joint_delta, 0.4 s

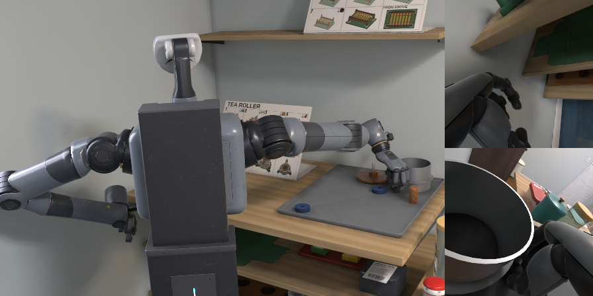R joints 47 69 -58 48 67 -101 138, 459 -691 825, 0 0 -100, -87 -49 0, 12, tips 17 31 123, 25 62 124, 6 58 124, -13 40 62. L joints -5 76 -48 131 -2 -54 85, 401 258 723, 0 0 -100, -100 -9 0, 16, tips 18 -24 107, 26 -69 109, 6 -44 75, -13 -40 67. Torso joints 596. Base. Camera -1278 -102 1530, 96 1 -29, -1 -100 -7

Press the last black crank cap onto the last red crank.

R461583542688519455553488t501512496i499492498m500494497r500501496 L500500500500500500500501t500500500i500501500m500500499r500500500 B500500500
